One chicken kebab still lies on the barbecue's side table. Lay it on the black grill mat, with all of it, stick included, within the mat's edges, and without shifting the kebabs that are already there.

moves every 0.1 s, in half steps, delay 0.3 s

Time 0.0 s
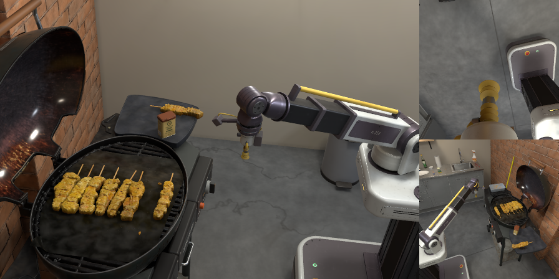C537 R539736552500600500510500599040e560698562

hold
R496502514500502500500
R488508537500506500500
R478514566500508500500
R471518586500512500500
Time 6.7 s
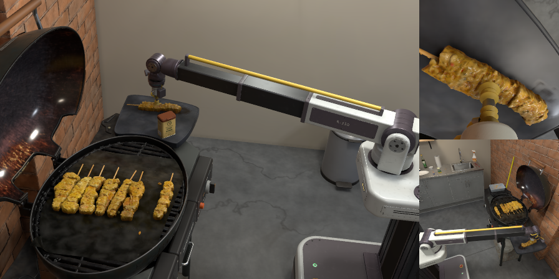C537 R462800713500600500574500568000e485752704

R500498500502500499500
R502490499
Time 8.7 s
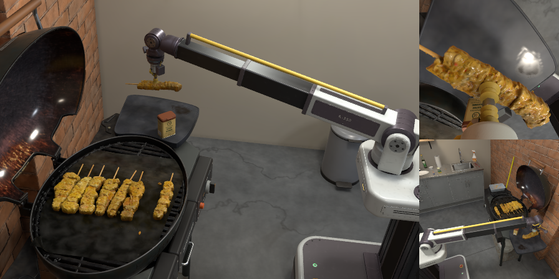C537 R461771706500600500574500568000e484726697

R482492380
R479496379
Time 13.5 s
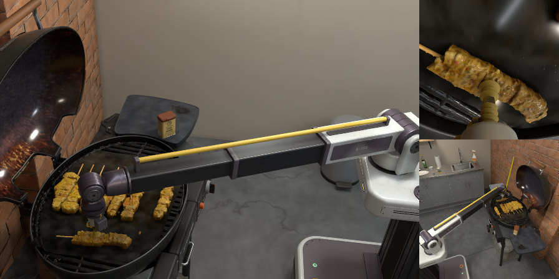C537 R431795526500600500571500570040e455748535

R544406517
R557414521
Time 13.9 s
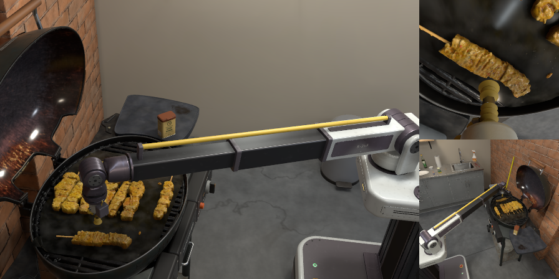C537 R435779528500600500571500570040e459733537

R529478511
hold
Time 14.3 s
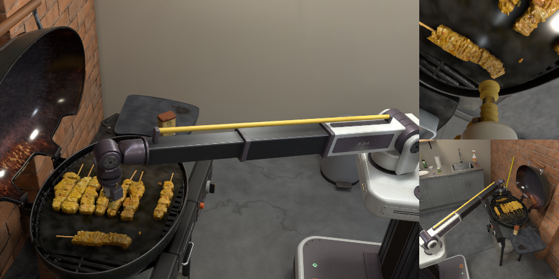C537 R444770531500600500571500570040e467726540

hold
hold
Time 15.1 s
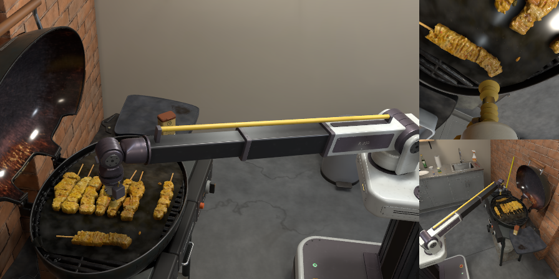C537 R445769531500600500571500570040e468725540

hold
hold
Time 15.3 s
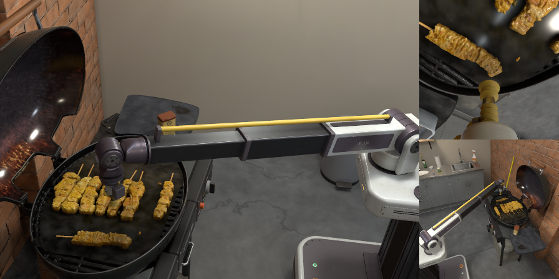C537 R445769531500600500571500570040e468725540

hold
hold
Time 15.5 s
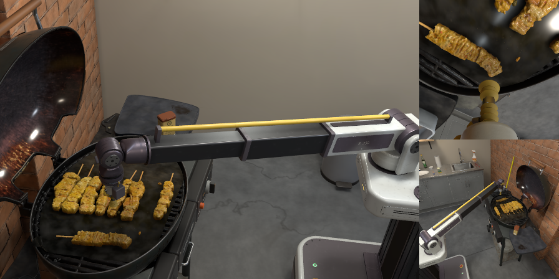C537 R445769531500600500571500570040e468725540

hold
hold
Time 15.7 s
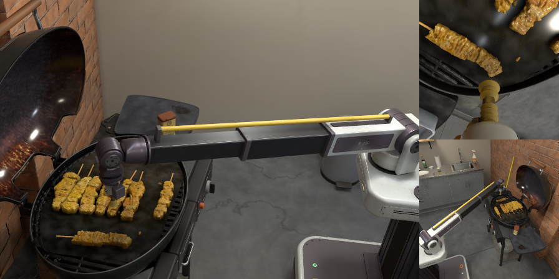C537 R445769531500600500571500570040e468725540

hold
hold
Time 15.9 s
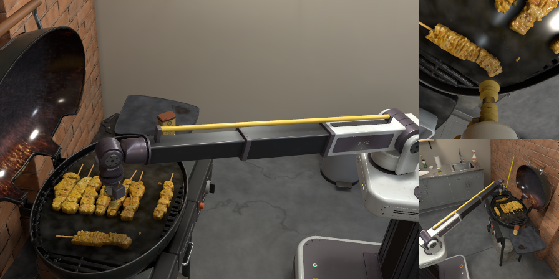C537 R445769531500600500571500570040e468725540

done
